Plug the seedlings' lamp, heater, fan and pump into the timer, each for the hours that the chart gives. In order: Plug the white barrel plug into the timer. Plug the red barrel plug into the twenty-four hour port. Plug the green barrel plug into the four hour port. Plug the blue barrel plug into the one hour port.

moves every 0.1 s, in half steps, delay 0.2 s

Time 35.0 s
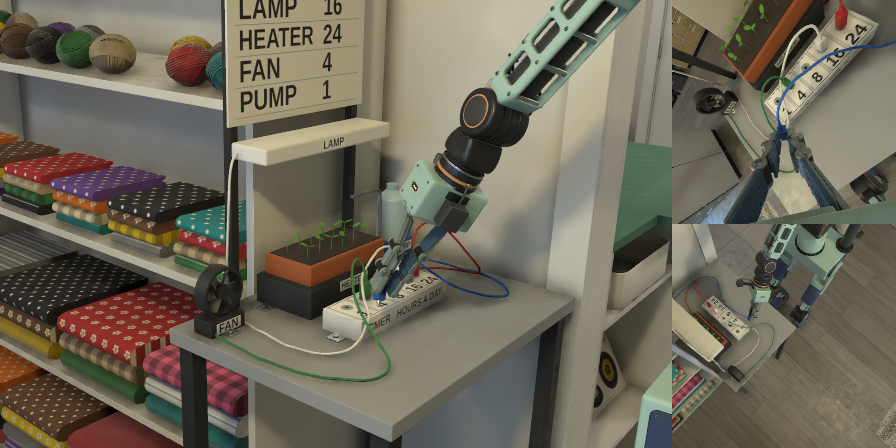C517 R520602531455587520585535538014e601477483

R482508529549470501500
R481510526547472499500
R480512525542476500500
R477516525534482500500
R476520523522490501500
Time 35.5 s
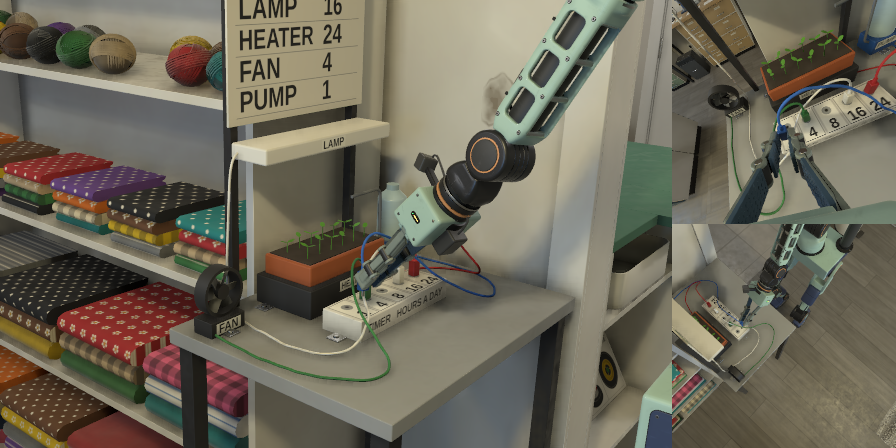C517 R515604539446573543570510571014e595478484

R480520518
R490512510
hold
R500500500
hold
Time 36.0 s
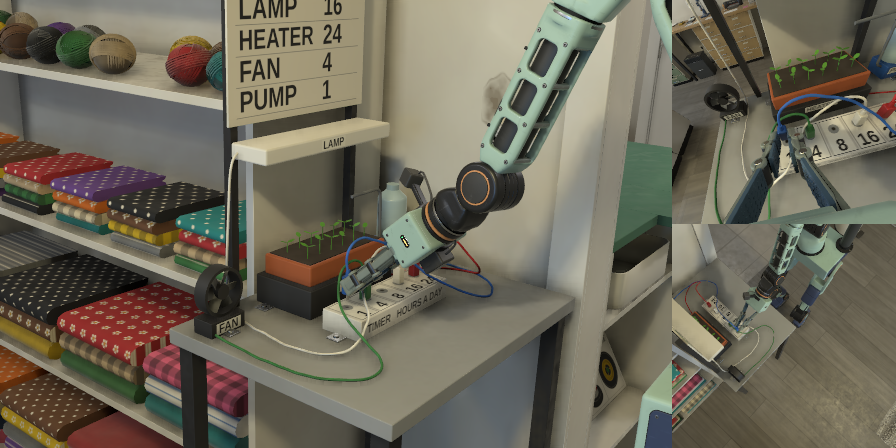C517 R511608543443567548565500576014e586483489

hold
R500506500
R500512500
R500512500
R500510500
R501512498
R501514498
